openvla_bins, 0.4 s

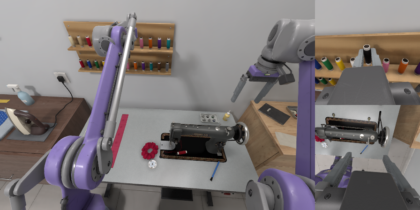R 349 -22 525, 0 69 72, 100 5 -5, 80. L -134 -367 663, -7 -53 85, 100 -5 5, 17. Camera 795, 0 -70 -72

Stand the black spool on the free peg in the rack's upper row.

128 128 128 128 128 128 255 128 128 135 128 128 128 0
